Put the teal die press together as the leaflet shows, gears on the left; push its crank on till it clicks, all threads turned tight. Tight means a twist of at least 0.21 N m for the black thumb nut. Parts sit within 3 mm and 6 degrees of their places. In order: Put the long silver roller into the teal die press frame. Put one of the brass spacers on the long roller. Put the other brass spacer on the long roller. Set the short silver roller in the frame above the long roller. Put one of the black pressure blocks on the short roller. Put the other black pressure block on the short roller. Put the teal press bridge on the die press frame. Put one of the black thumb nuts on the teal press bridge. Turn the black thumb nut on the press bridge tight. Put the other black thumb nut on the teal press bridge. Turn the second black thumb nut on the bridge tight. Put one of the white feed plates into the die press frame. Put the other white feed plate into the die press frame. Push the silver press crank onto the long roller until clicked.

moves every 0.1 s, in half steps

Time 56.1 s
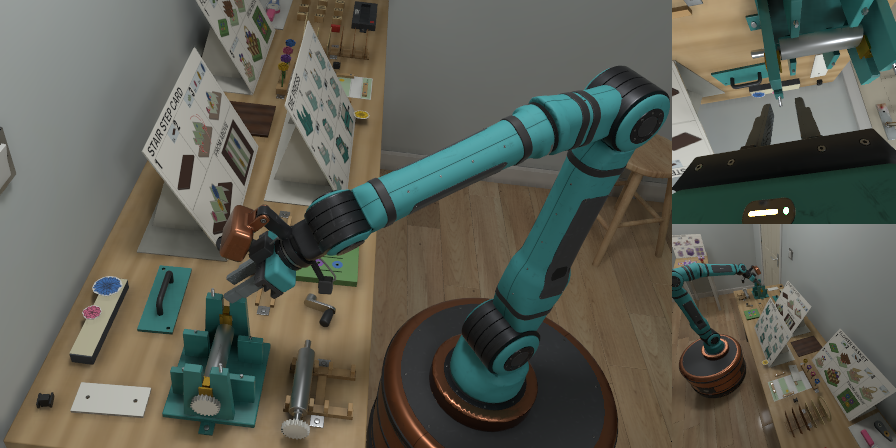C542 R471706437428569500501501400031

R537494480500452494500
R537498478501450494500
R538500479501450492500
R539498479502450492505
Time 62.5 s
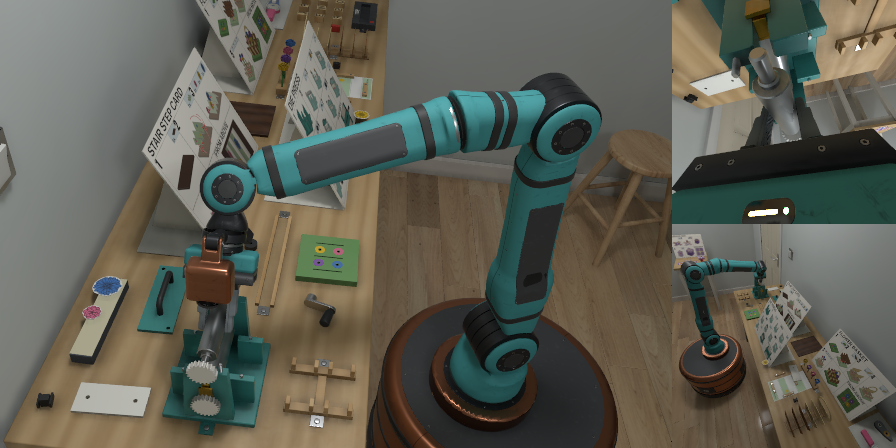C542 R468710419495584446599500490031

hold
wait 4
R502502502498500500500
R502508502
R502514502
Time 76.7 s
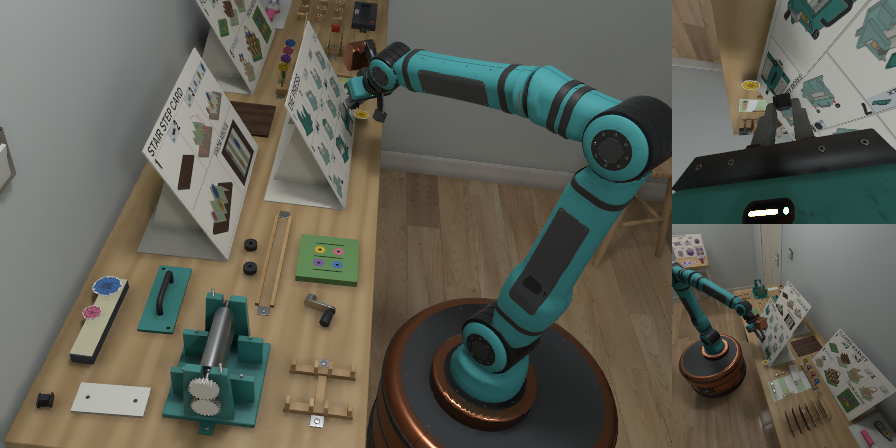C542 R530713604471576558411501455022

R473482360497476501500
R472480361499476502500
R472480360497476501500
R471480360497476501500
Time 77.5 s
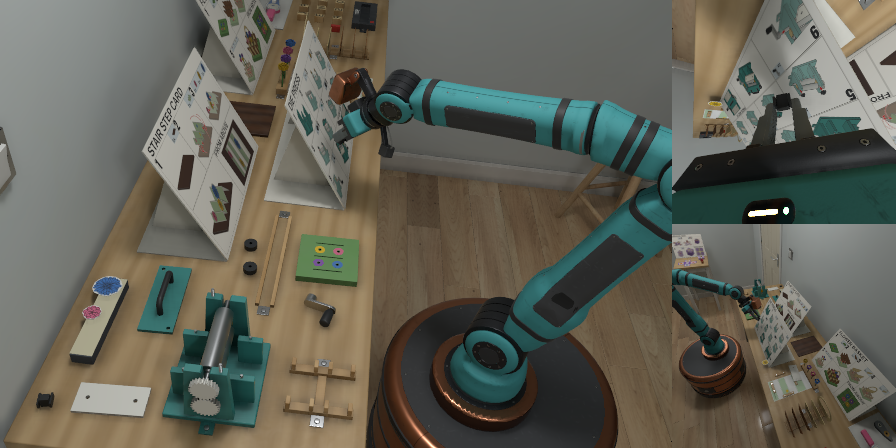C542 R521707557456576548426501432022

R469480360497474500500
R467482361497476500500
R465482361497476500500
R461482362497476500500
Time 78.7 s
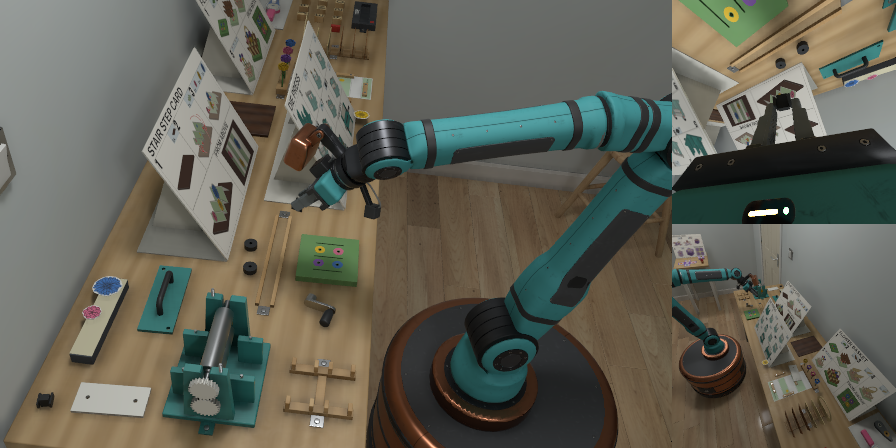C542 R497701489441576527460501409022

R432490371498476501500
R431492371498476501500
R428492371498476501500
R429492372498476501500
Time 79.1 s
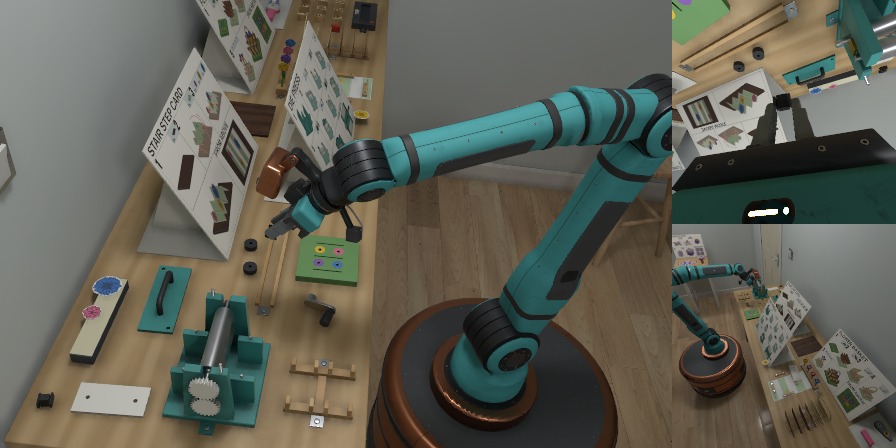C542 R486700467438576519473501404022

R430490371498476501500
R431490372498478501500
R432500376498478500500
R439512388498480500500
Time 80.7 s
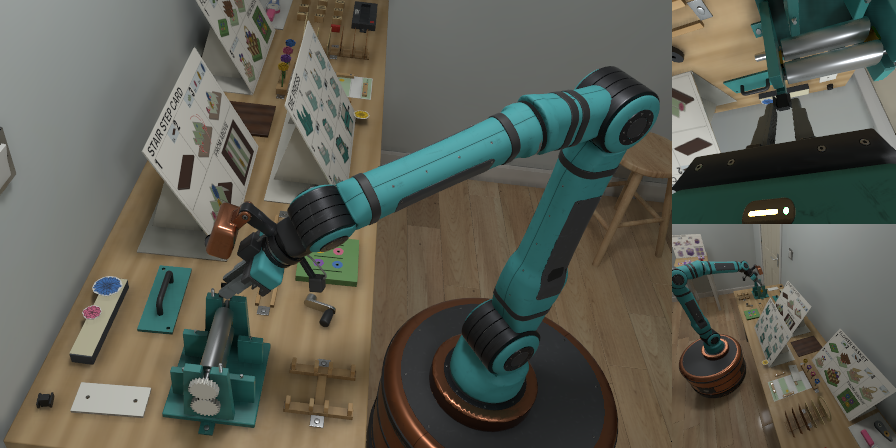C542 R470706438436577506490500400022

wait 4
R502504502
R502512502
R502518502
R502520502
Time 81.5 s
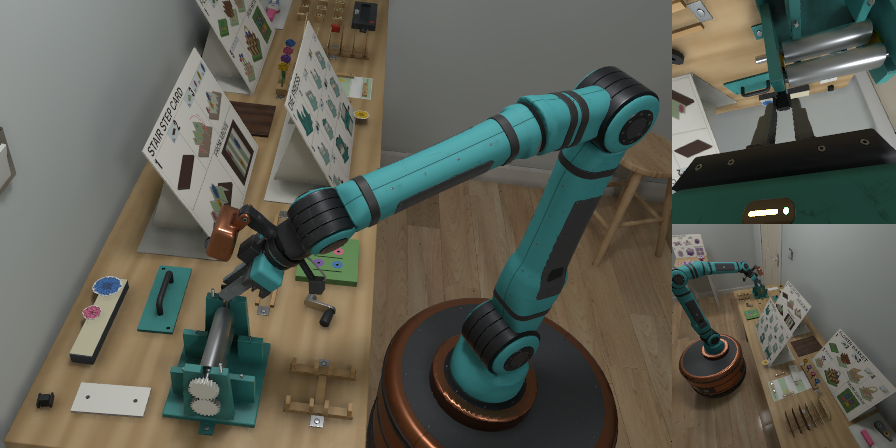C542 R470708438436577506490500400022

R502520502
R502520502
R502520500
R502520500
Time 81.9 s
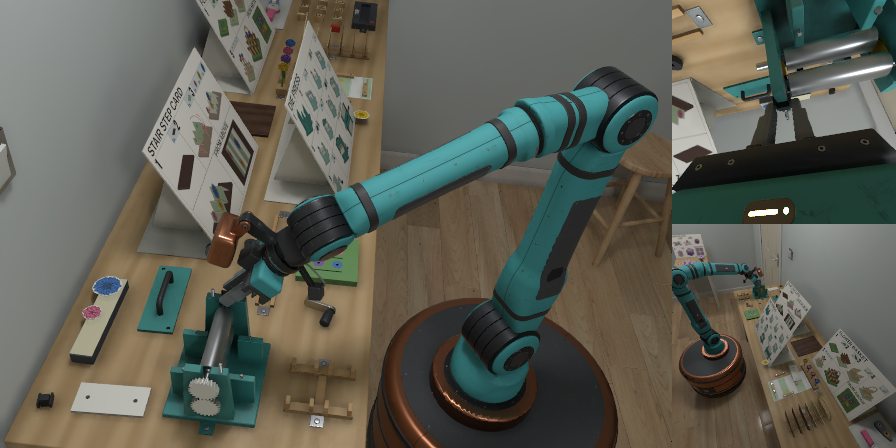C542 R470712438436577506490500400022

hold
hold
hold
hold
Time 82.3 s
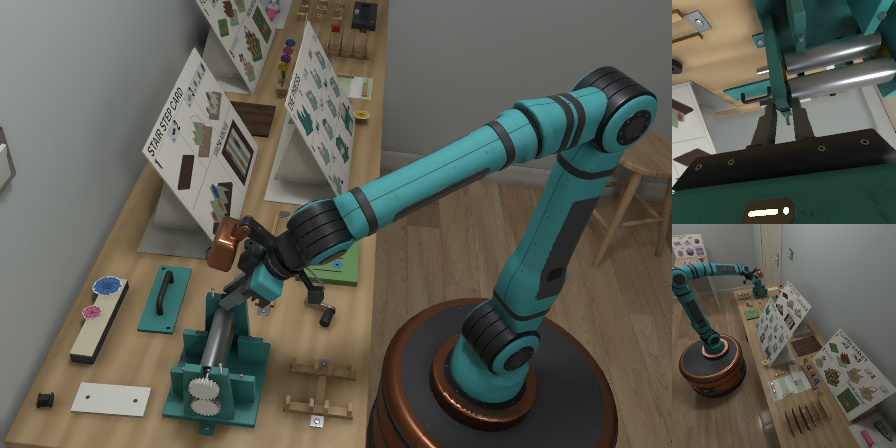C542 R470713438436576506490500400022

R502500500502500500510
R502500500502500500509
hold
hold
hold
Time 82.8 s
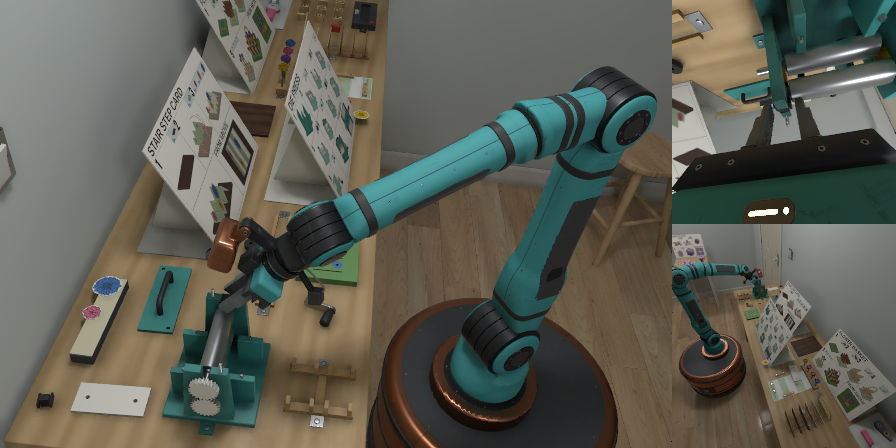C542 R470714438436576507490501400031

hold
R502474502
R498450500500502500500
R479438492500512500500
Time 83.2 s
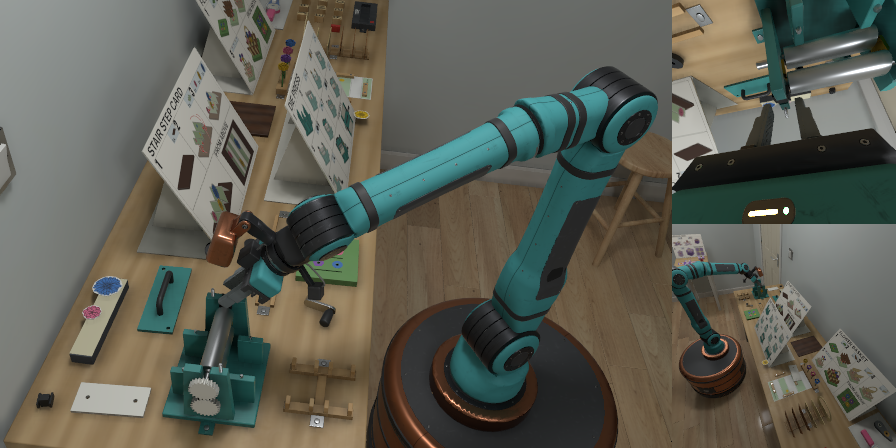C542 R469709438436577507490501401031

R458446482500524500500
R434468471500534502500
R422486467500542502505
R417496464500546502500
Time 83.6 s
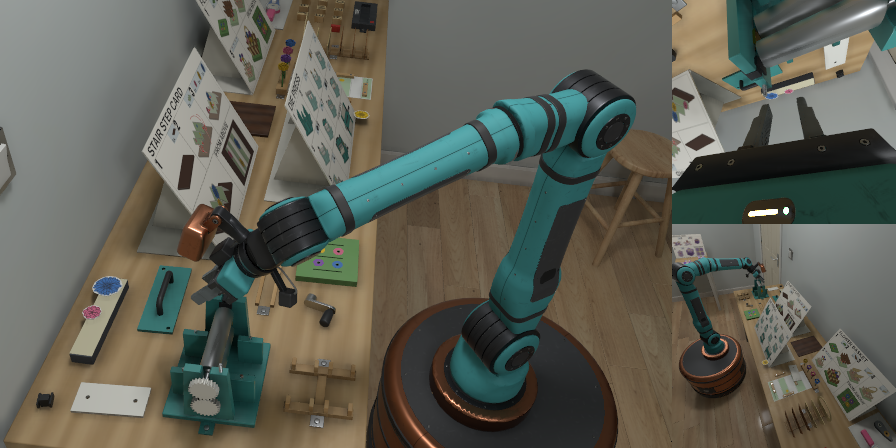C542 R458704433439576520470501405036

R415502463501548502506
R417506463501548502500
R418508461501548502504
R418512464501548502500
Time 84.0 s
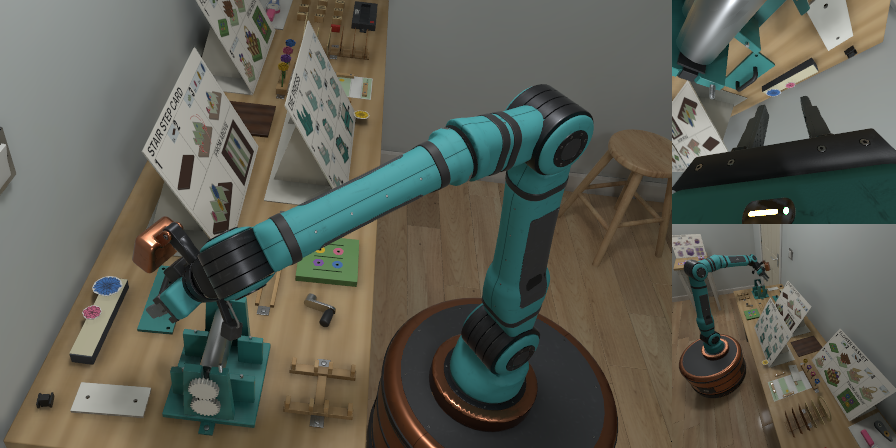C542 R444705427446576536444501417046

R416516462501546502503
R417520464501546502500
R418522461501546502500
R419526461501548501500
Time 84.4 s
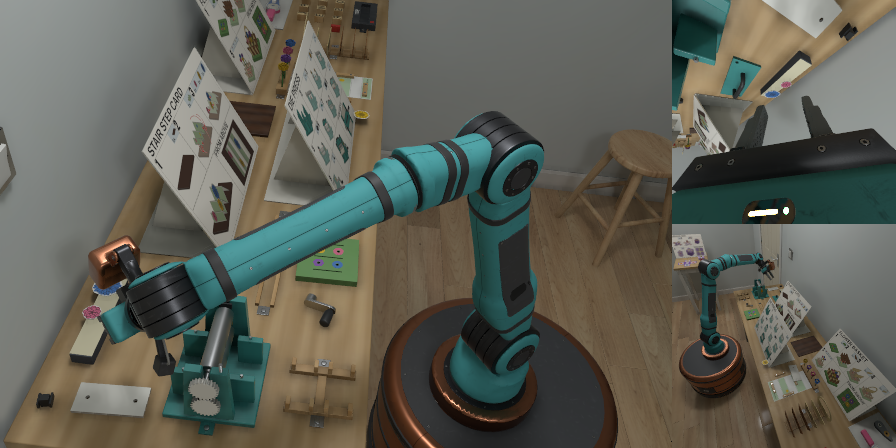C542 R430709420458576550424500435049

R419530461501548501500
R420534462502548501500
R419538462502546501500
R420540463502546501500
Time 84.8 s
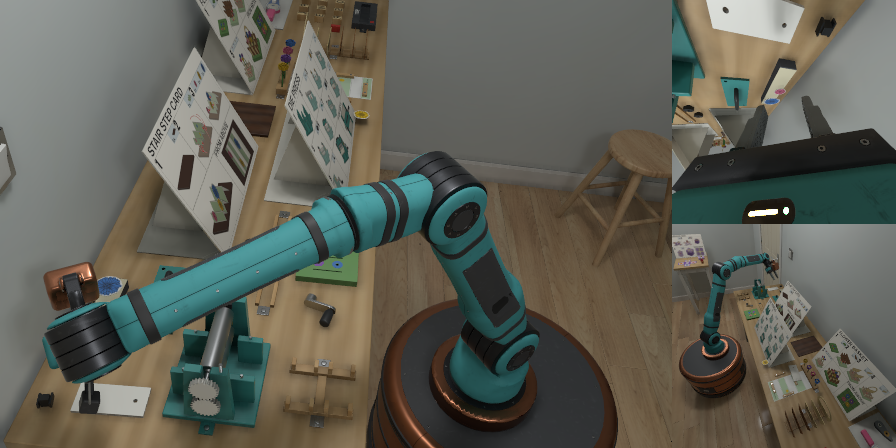C542 R416715413473575560409500459049

R420544463502546501500
R425548462502546501500
R431554466502542501500
R451556475502530501500
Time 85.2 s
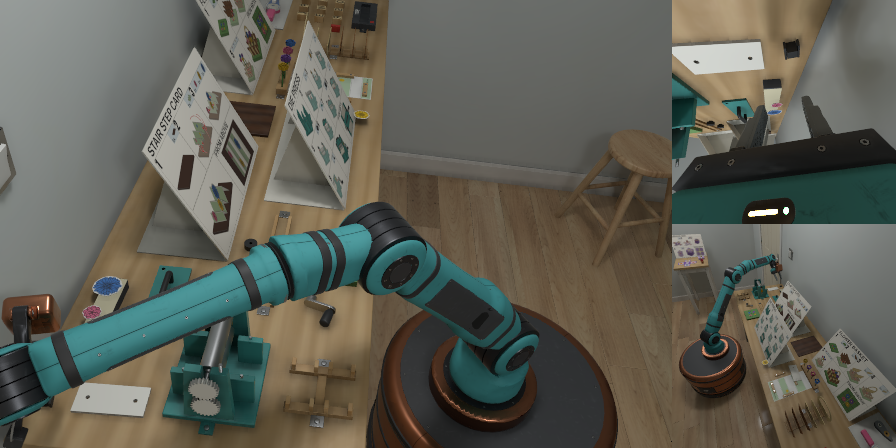C542 R403724407489575566401500484049

R474554489
R492534497
R500514502
hold
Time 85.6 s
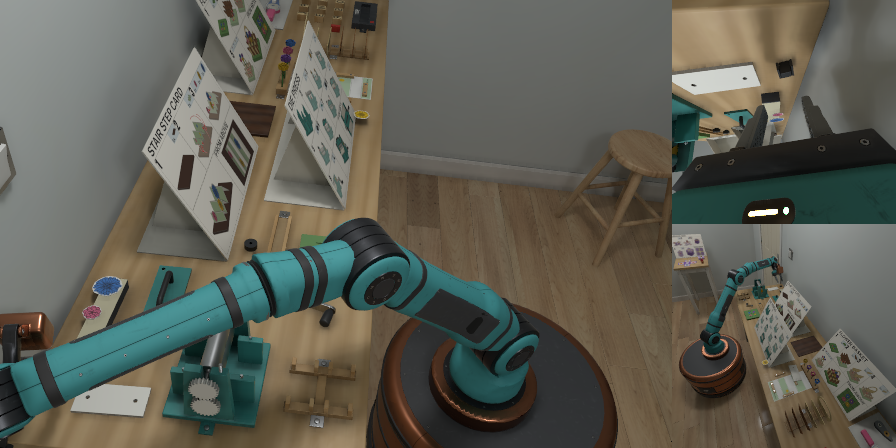C542 R401730405492574567401500488049

hold
hold
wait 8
R500516502500502500500
R498534502
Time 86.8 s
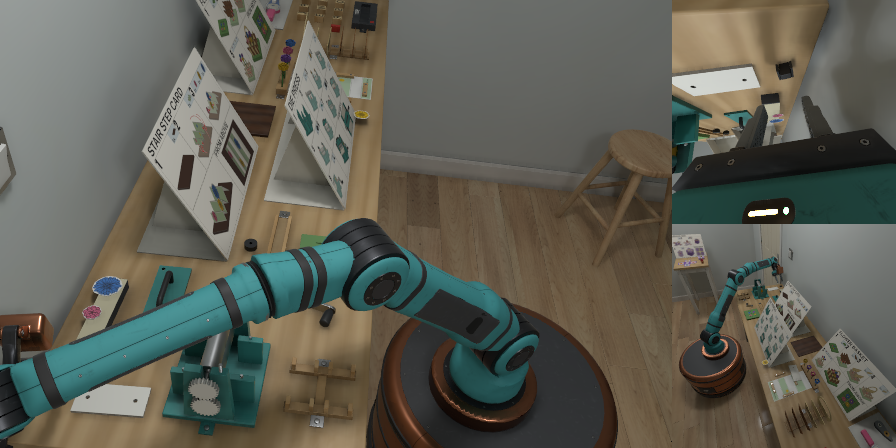C542 R401731405492574567401500488049

R498550502
R500550502
R502544502
R502536502
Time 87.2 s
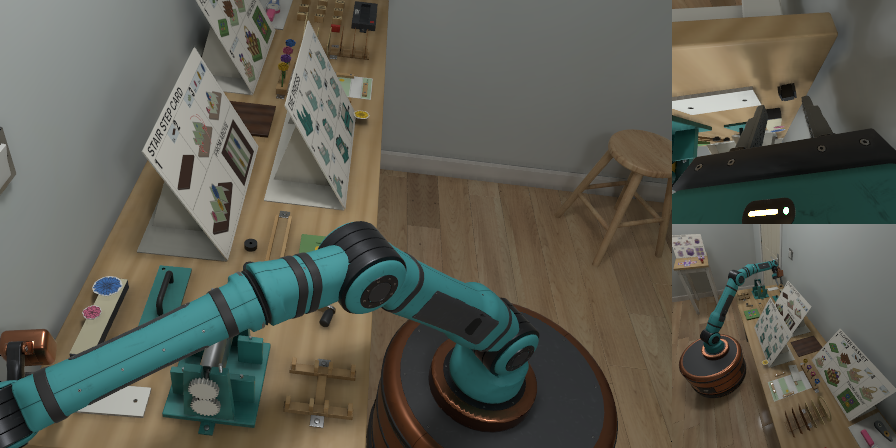C542 R400740405493574567401500489049

R502522502
hold
hold
hold
R500498502500500500460
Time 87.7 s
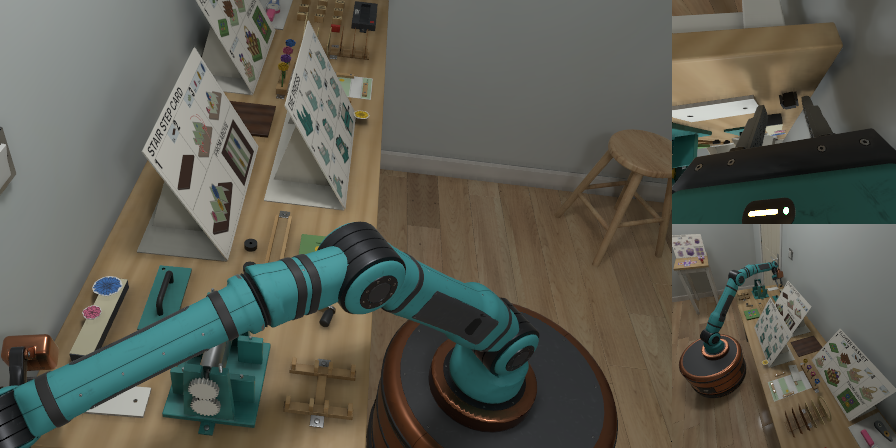C542 R400742405493574567401500489049

R500498502500500500460
R500498502500500500462
hold
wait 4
R510474501
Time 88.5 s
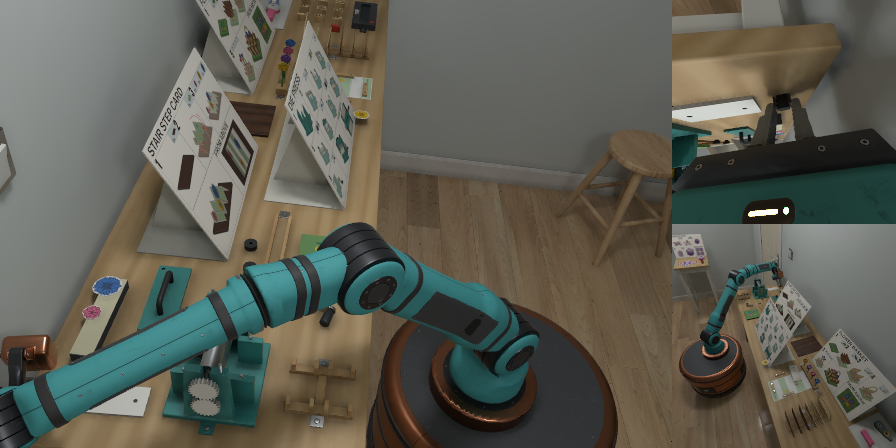C542 R400742405493574567401500489022

R518450502500498500500
R534426500500490500500
R548418500500480500500
R563424500500468500500
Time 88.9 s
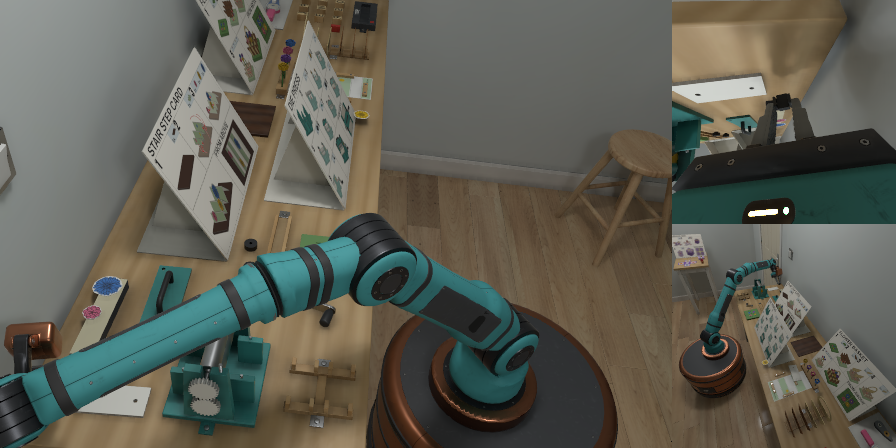C542 R404733405490574567401501484022

R571432500498460502500
R575438502498454502500
R577440499498452499500
R577442498500452500500
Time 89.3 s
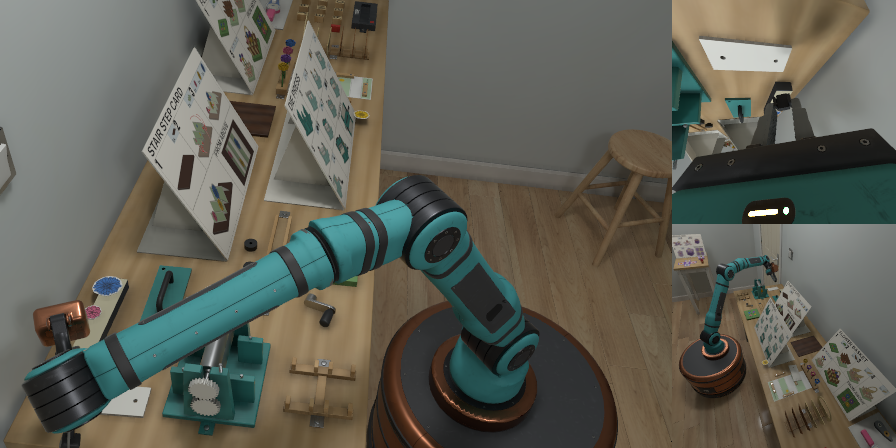C542 R416722405473574562408500460022

R577444499500452500500
R578448498500452500500
R578450496498452499500
R577454496498452499500
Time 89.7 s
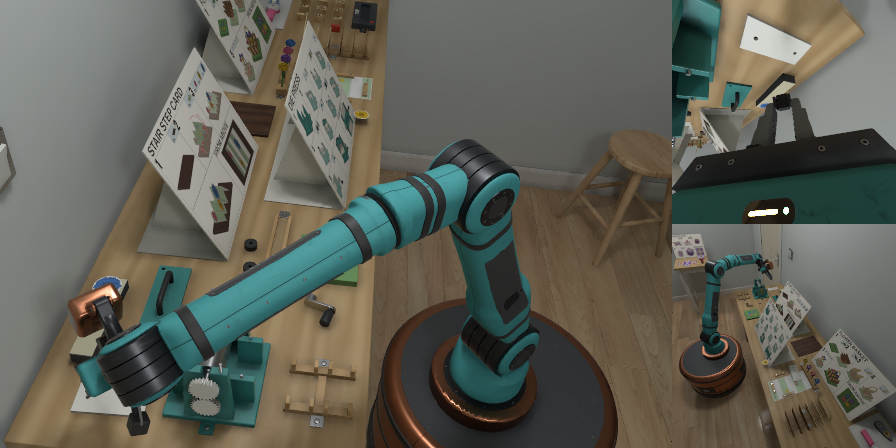C542 R429713404457574552423501436022

R578456498498452499500
R579458496499452501500
R580462496499452501500
R580466496498452501500
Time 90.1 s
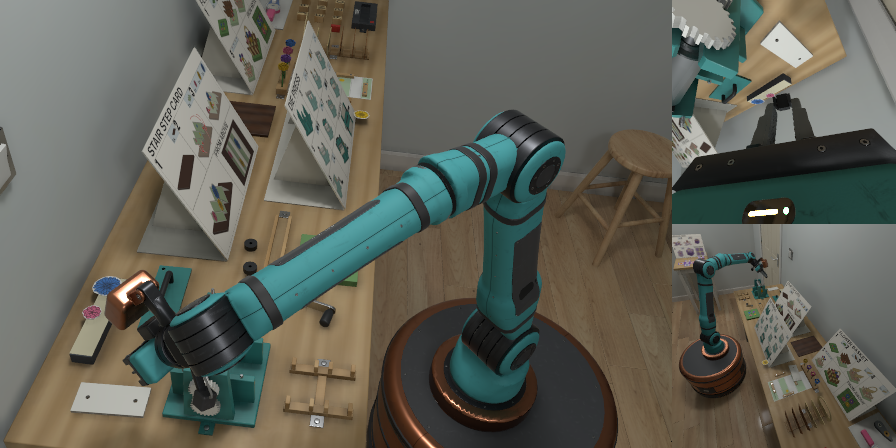C542 R441707403445574540442501419022

R579468496499452498500
R582470495499452498500
R582472494499452498500
R580482495498454501500
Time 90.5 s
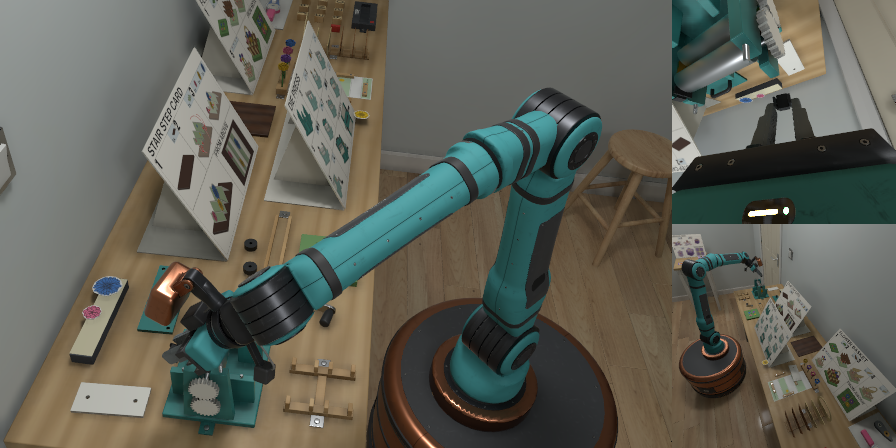C542 R456702402436574521470501405022

R572494494498458501500
R551516498500470500500
R528534499
R512532500
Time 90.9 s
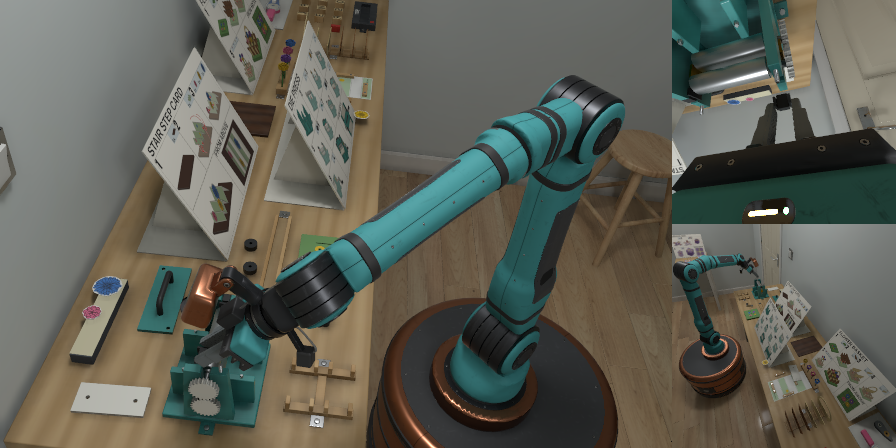C542 R466703401433574508489501401022

hold
R504502502498498500500
hold
hold
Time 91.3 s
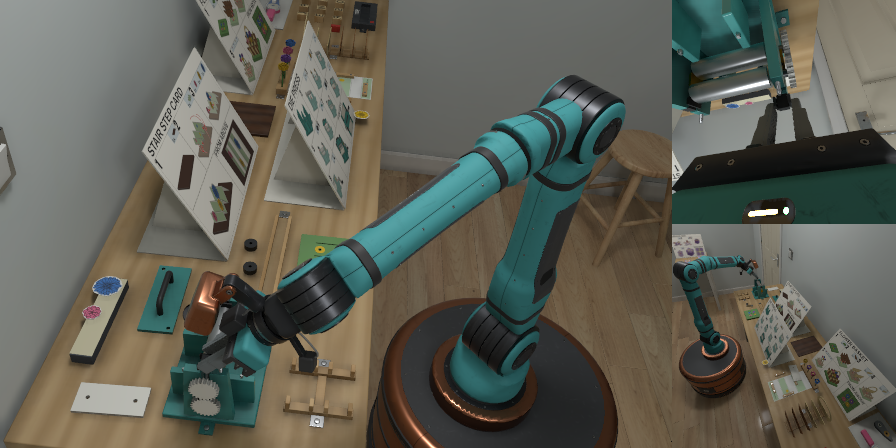C542 R466706401433574507490500400022

hold
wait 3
R500504502500502500500
R500512502
R500518502
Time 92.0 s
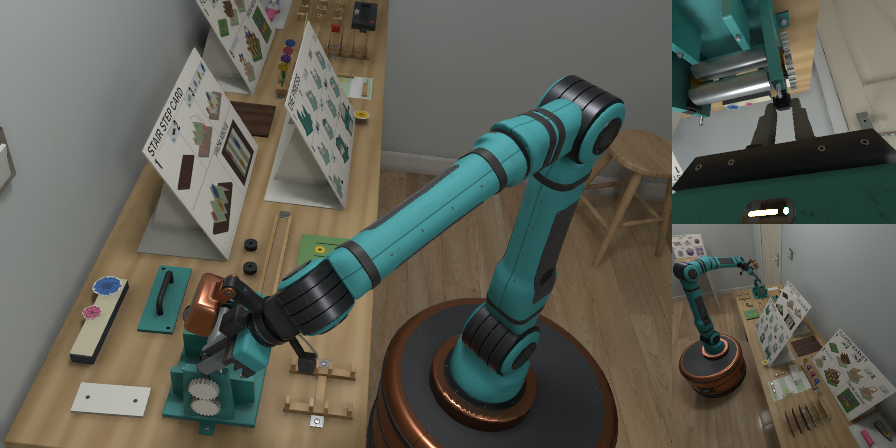C542 R466707401433574507490500401022

R502520502
R502520502
R502518502
R502512502
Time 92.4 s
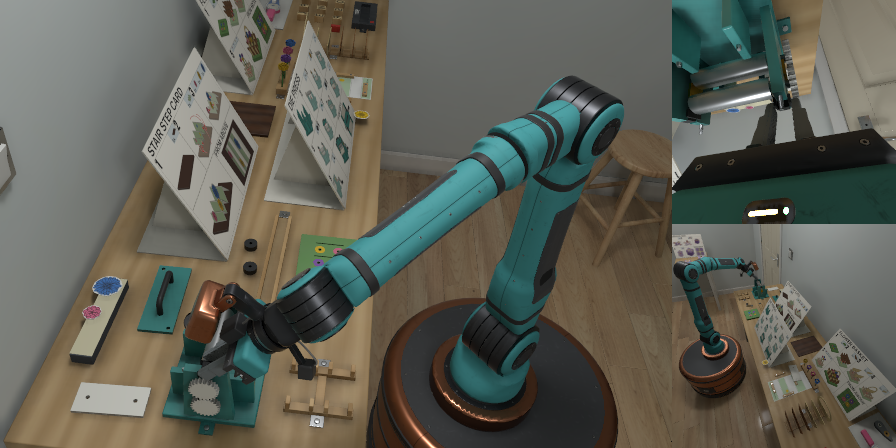C542 R466711401433574507490500401022

hold
hold
hold
R500498502500500500510
R500498502500500500509
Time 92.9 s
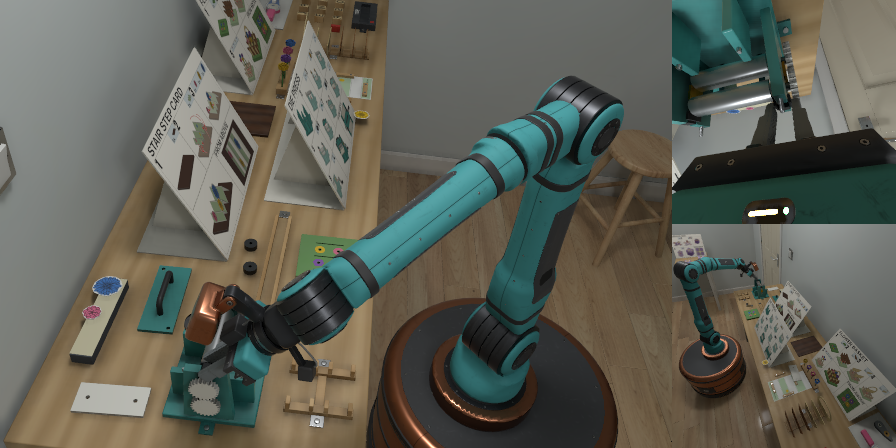C542 R466712401433574507490500401028

hold
hold
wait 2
R502472502
R498452504502498498500
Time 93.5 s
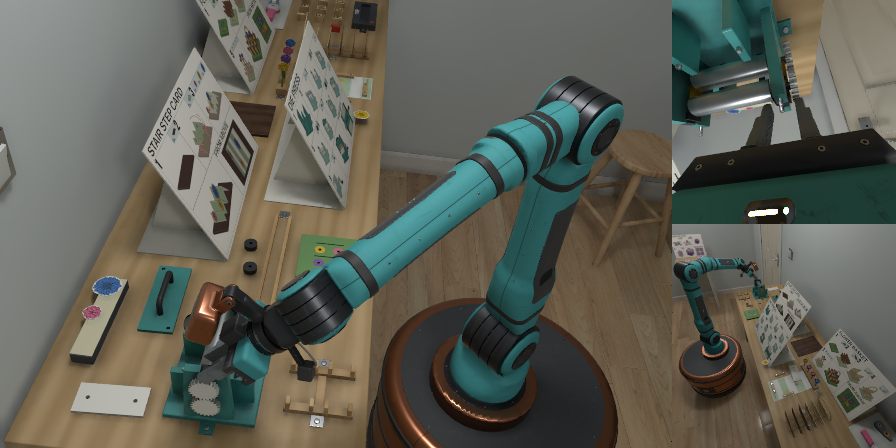C542 R466711401433574507490500401031

R488448517504488496500
R475462535509476491500
R464486549513466489500
R458500554516460489500
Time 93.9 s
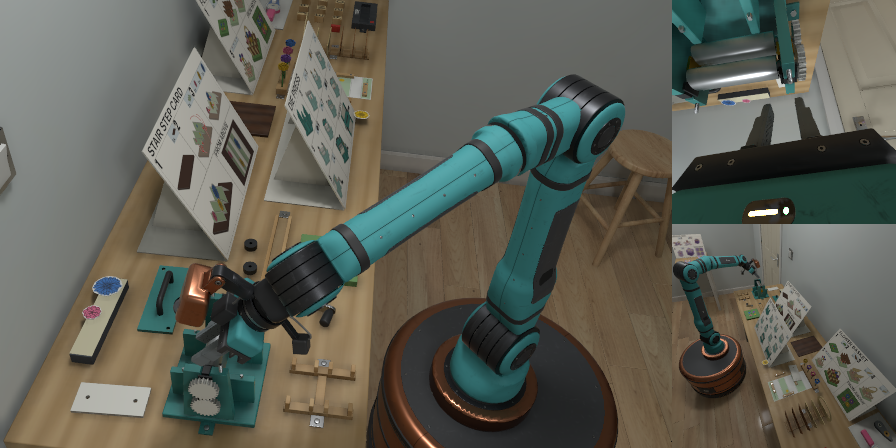C542 R462705405436577503501505400031

R455508558516458488500
R456512559519458489503
R456512558519458491500
R457512559520458494500
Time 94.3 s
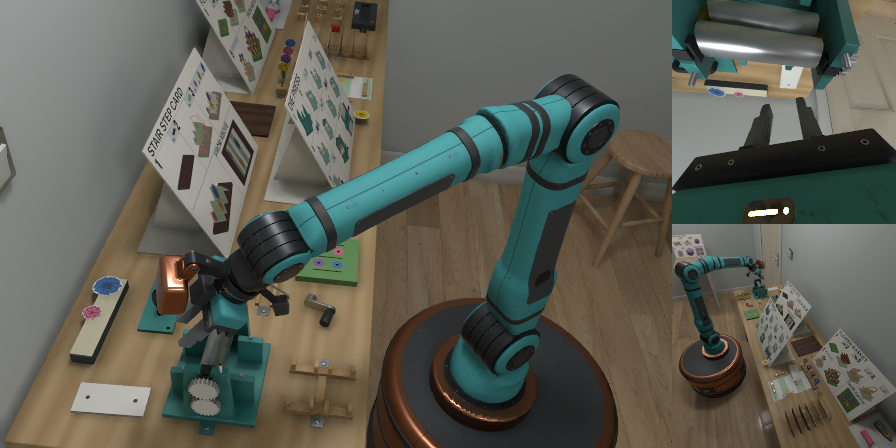C542 R455707415441581496526515405034

R460510562520458495500
R463510563520458496503
R467510564520458498500
R470512565521458499500
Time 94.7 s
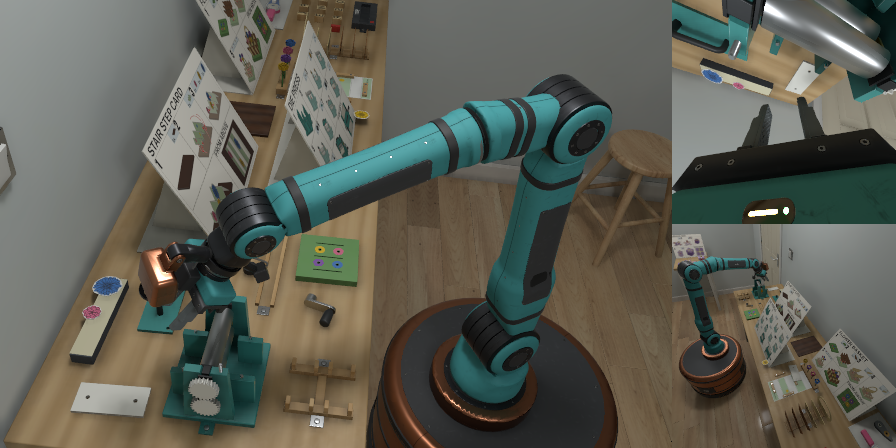C542 R448709425445583492549524416037

R475512566521458501500
R480512569523458501500
R484512569523458503500
R487510571523458505503
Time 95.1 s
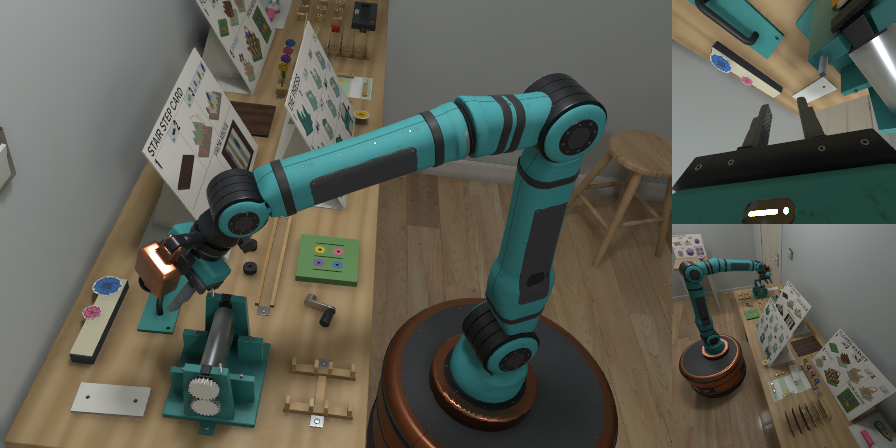C542 R444711436447584489568534435037

R491510572520458506500
R495508575519460507500
R498510576520460510500
R500510575519458512500
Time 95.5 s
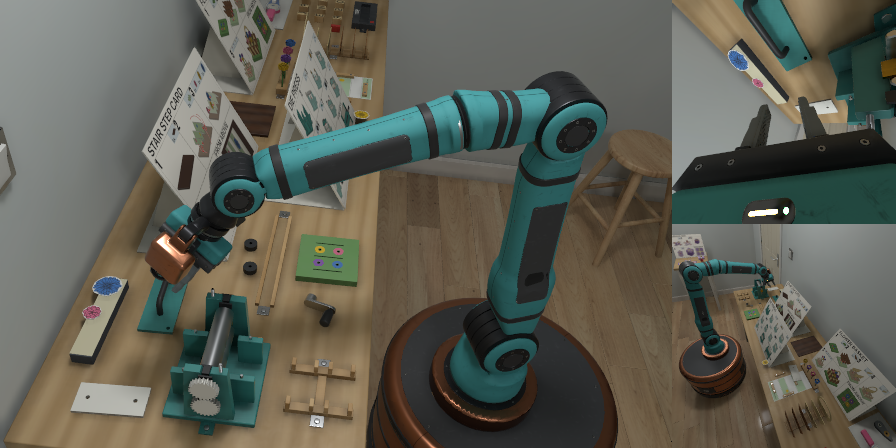C542 R442714449447583486579544458040

R499510575518458513500
R498510575516458512500
R497520569515460514500
R494530562514464513500
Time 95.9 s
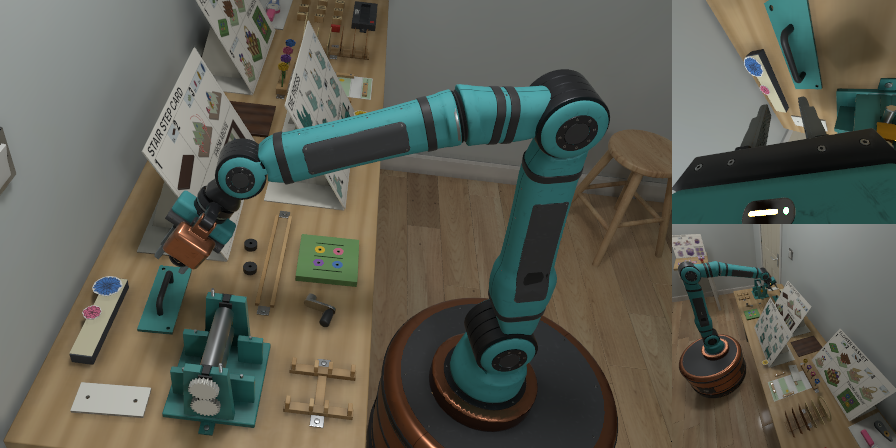C542 R442716461445581480583552483040

R490540541510476510500
R489544520505486505500
R490534505
hold
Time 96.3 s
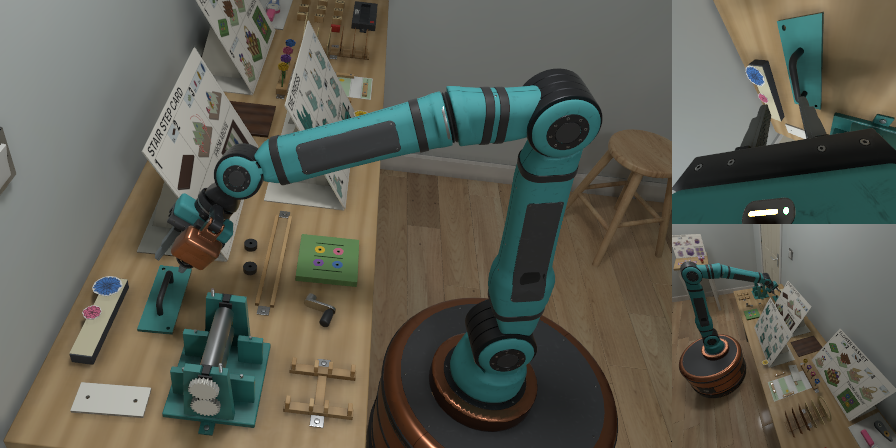C542 R440723466444579477582557495040

hold
hold
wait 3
R502498496
hold
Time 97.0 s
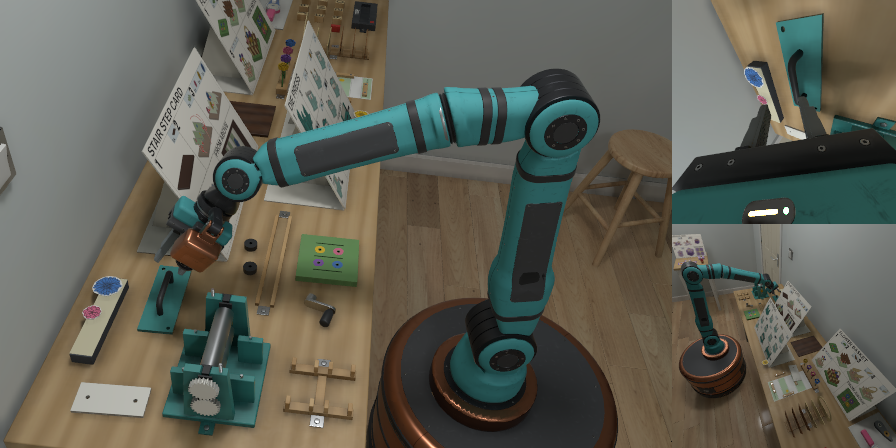C542 R439724466444579477582557495040

hold
hold
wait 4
R496520496
R489544493502500502500
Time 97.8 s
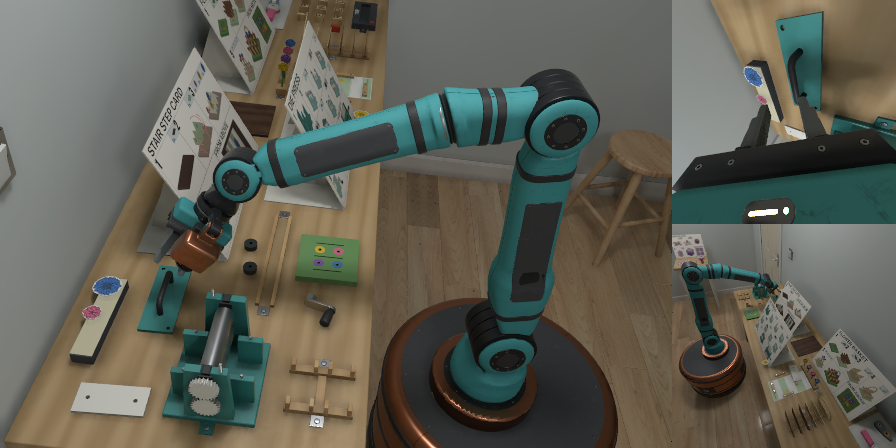C542 R439725466444579477582557495040

R485560491
R485560491
R488550495
R488544495
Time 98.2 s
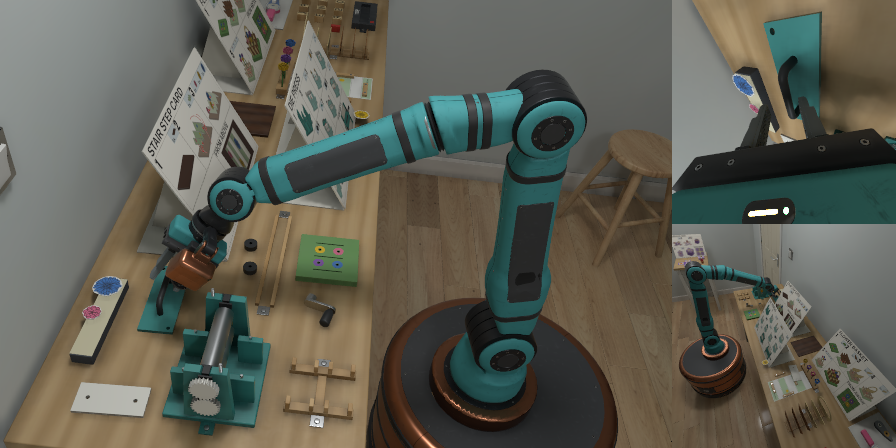C542 R436735465443579478582557495040

R494528496
R498512498
hold
hold
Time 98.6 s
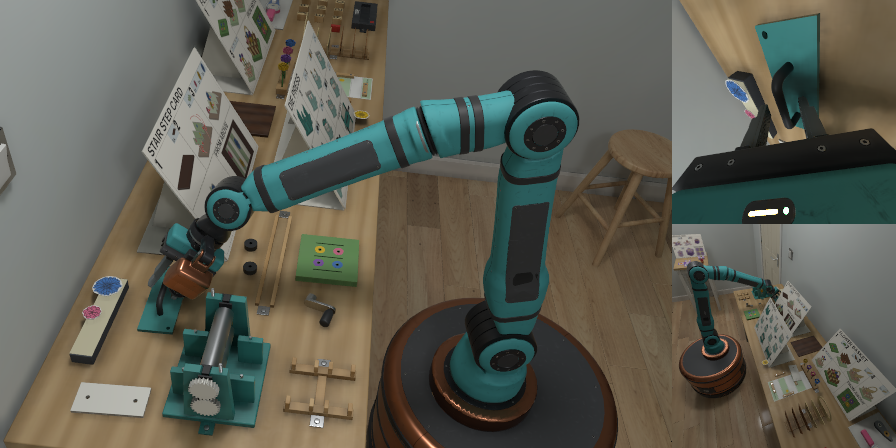C542 R435739464443579478582557495040

R500498500500500500460
hold
hold
hold
hold
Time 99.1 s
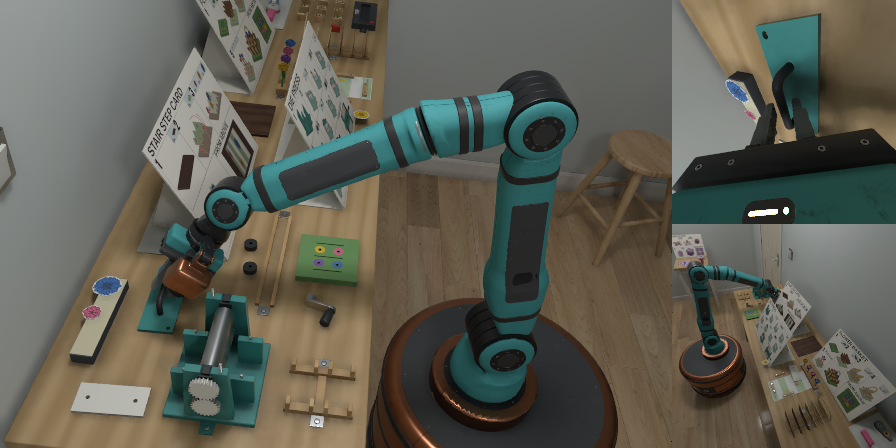C542 R435739464443579478582557495012

hold
hold
hold
R504474500
R504448498
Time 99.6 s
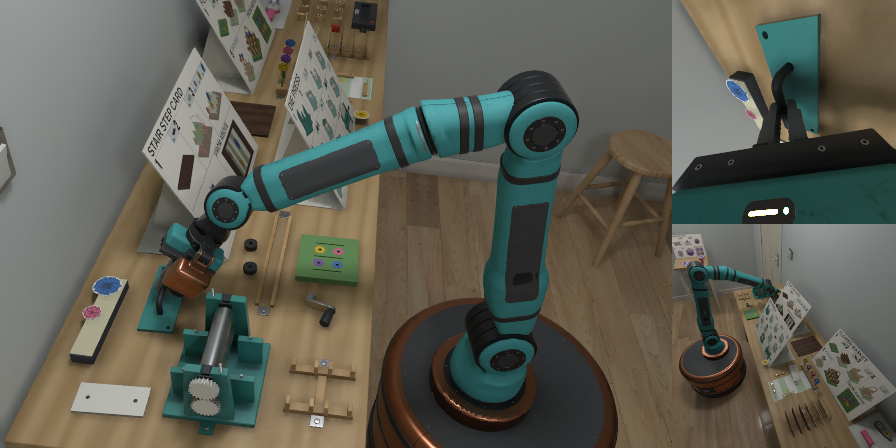C542 R435739464443579478582557495011

R505420484
R508408467
R513402443500502502500
R516400425
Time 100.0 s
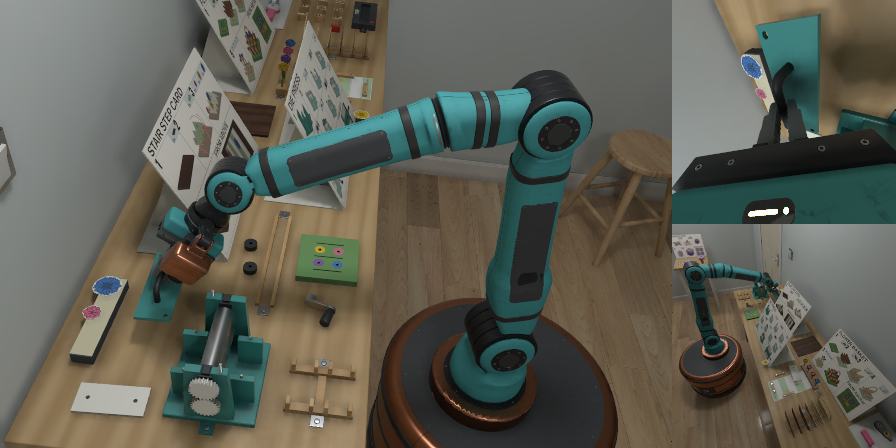C542 R436723458443579478582557495011

R519400413
R522402410
R530404410
R538410409498502500500
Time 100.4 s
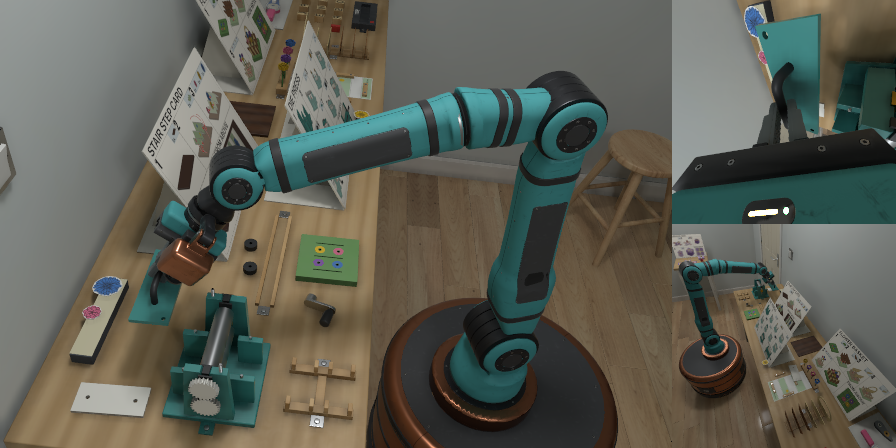C542 R440707443443579479582557494011

R552418410
R568426413
R584440419
R596454426500500500500
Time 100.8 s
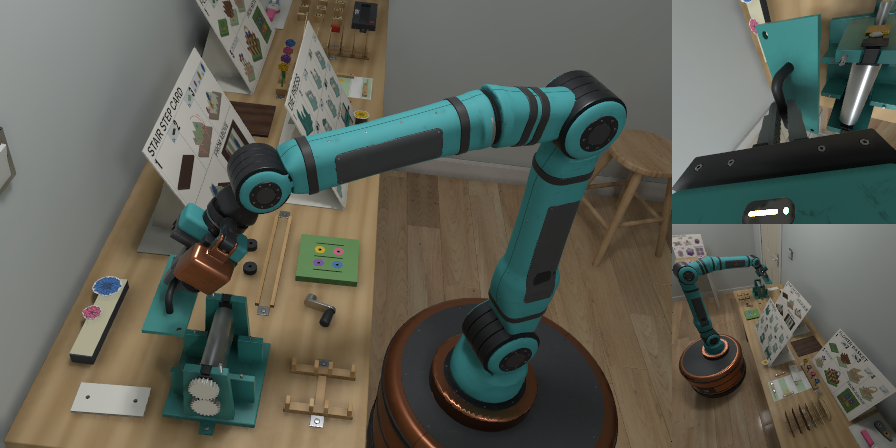C542 R449696430443579479582557493011

R601474433500502500500
R595494442
R569518460
R538532478
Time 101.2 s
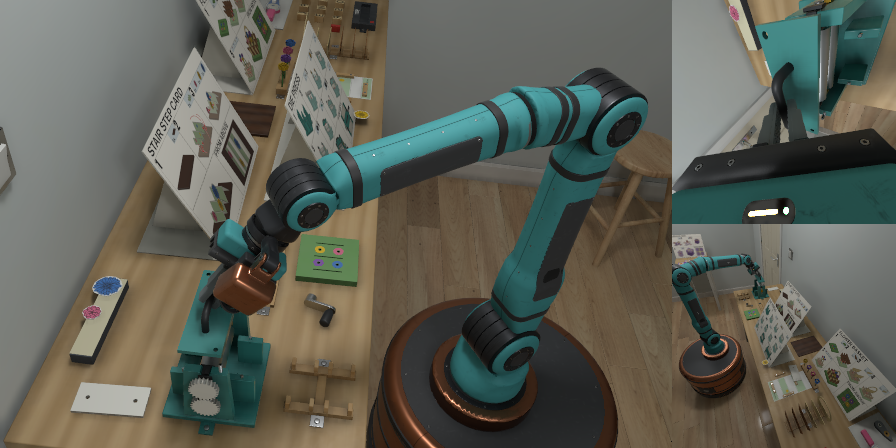C542 R466695419442579480581558492011

R515530493
hold
hold
hold
hold
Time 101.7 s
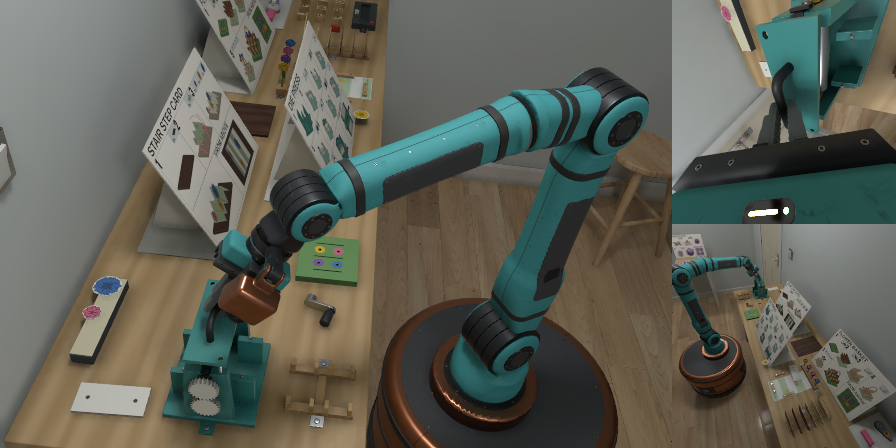C542 R467699418443579480582557492011

hold
hold
R500496504
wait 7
R502502500
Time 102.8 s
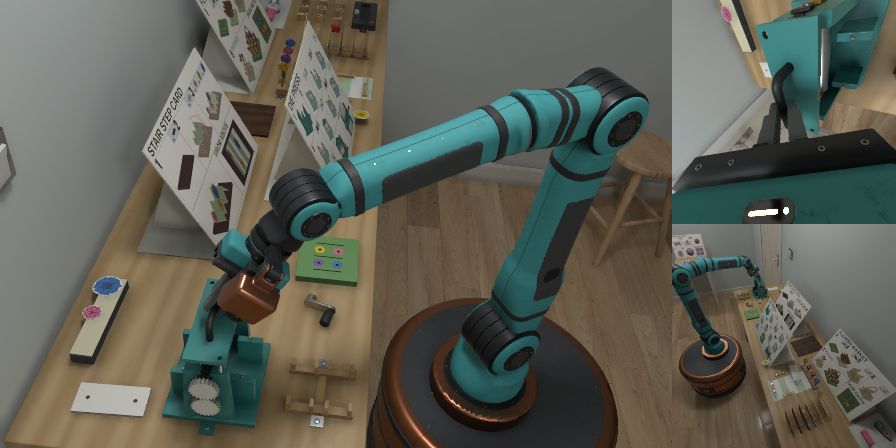C542 R467699419443579480582557492011

R502508500
R502514500502500502500
R502516500
R504516502
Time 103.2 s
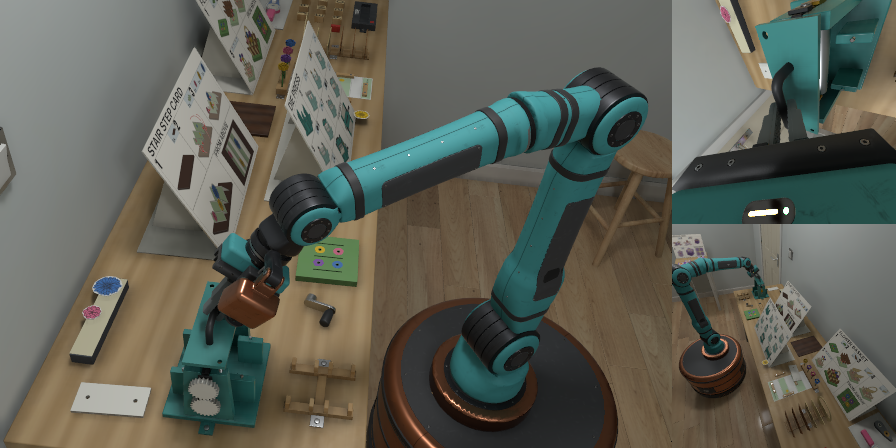C542 R466700419442579480581558493011

R504516502
R502514502
R502512500
R502508500
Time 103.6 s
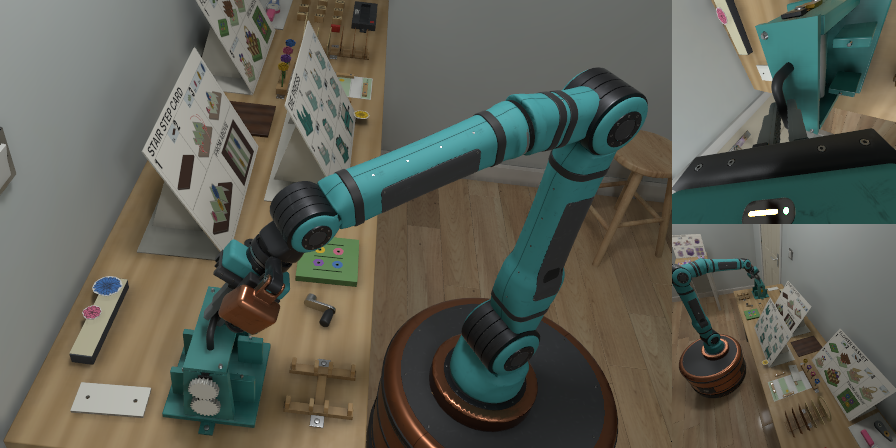C542 R467704419442579481581558493011

R502504502
hold
hold
hold
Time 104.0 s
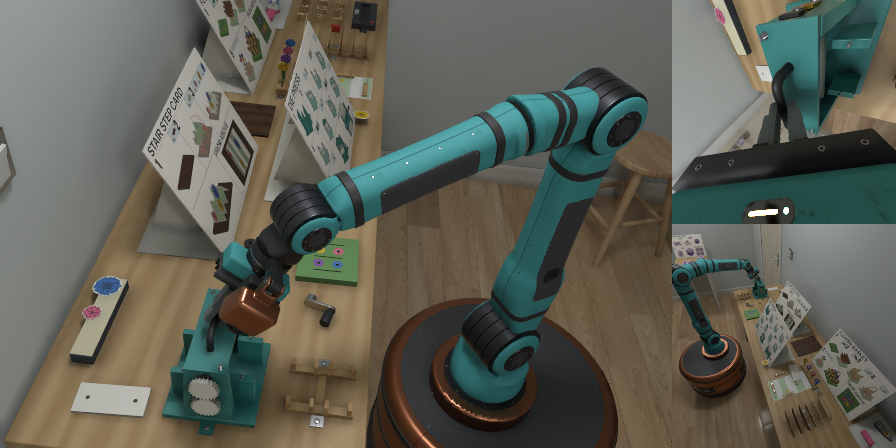C542 R467705419442579480581558493011

R502498500500500500510
R502498500500500500509
hold
hold
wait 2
